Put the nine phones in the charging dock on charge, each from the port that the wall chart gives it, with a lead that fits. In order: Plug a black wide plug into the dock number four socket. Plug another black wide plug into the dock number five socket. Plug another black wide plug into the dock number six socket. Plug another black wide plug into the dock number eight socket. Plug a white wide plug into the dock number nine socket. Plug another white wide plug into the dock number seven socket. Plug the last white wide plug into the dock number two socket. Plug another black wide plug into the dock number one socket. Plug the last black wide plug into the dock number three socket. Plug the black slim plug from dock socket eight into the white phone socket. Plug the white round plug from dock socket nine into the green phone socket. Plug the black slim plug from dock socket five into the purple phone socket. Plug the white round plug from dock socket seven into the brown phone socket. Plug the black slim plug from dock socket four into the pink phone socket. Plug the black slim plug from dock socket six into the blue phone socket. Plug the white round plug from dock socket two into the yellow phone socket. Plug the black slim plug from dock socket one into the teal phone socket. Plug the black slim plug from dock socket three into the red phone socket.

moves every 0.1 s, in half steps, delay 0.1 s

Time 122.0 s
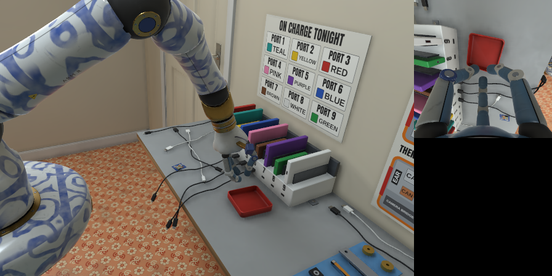C528 R529620424533594502406534497018t500483647i514509647m485509647e477510369

R525534490500472500500
R514566495500486500500
R504574499
R501564498
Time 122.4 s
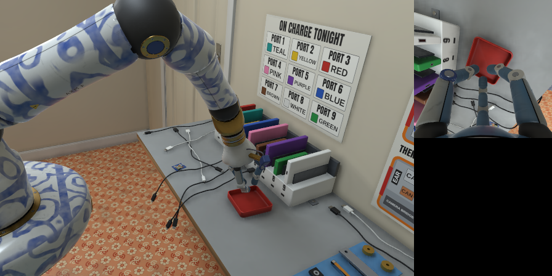C528 R534629423532594507408533480018t500483647i514509647m485509647e481516365

R499552498
R496542499
R489528495
R480512491
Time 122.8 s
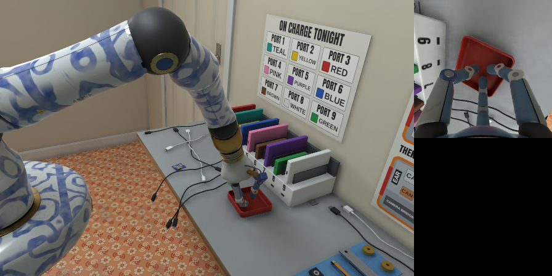C528 R534639423532594507408533481018t500483647i514509647m485509647e484523368

R474502487
R474500487
R474500487
R476498488
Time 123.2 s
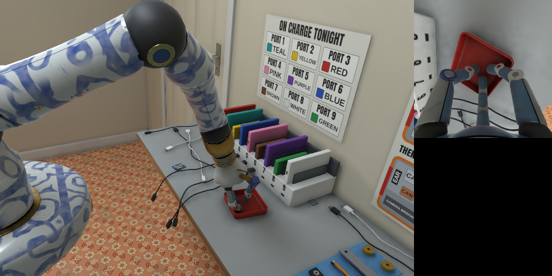C528 R529640420533594507408534481018t500483647i514508647m485508647e483520369

R478496490
R483492493
R495480497
R502468501
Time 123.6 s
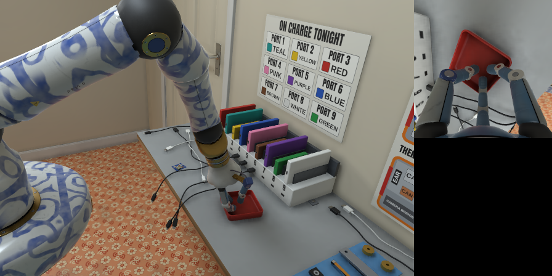C528 R525639418533594507408534481018t500483647i514508647m485508647e481517368

R504458501
R502456501
R500472500
R500490500
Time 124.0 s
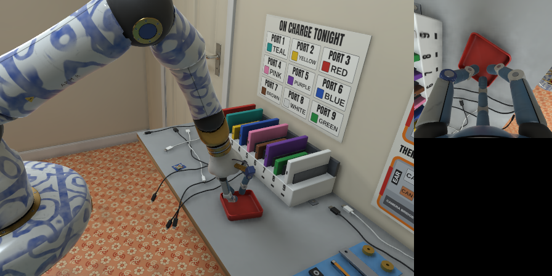C528 R525631418533594507408534481018t500483647i514508647m485508647e478512366

hold
hold
R486502515500494500500t500503500i498499500m503499500e502502501
R471504532500488500500t500505500i496497500m505497500
